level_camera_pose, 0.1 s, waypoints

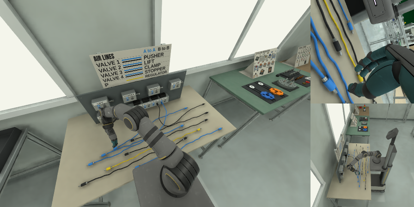R -277 677 286, -20 94 -26, 60 -10 -79, 22, tips 13 22 105, 20 57 105, 6 57 105. Base. Camera 759, 0 72 69, 100 0 0
R431669322480594474560490421022t500500500i500500500m500500500 B500500500

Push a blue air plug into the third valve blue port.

R431671321480594474559490420022m500499500
